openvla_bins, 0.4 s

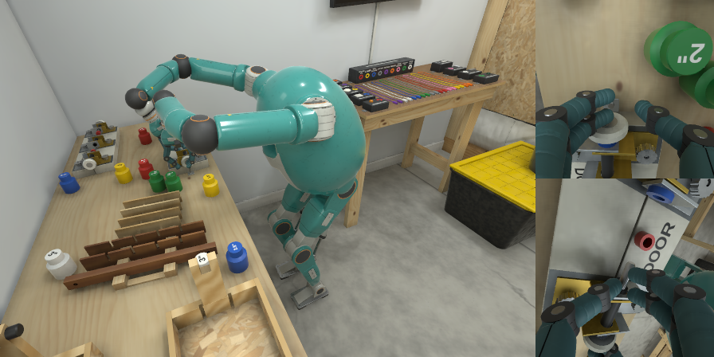R -345 -125 1106, 46 64 61, 60 -74 32, 5, tips 0 -12 146, 12 11 147, -12 10 146. L -310 -53 1018, 7 82 57, -93 26 -25, 20, tips 0 19 146, 12 -18 147, -12 -19 147. Base. Camera 1443, -7 -82 -57

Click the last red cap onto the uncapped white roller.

126 101 117 128 131 139 54 128 119 128 128 136 128 128 137 129 128 128 128 128 128 128 41 128 128 128 128 128 128 128 129 128 128 128 128
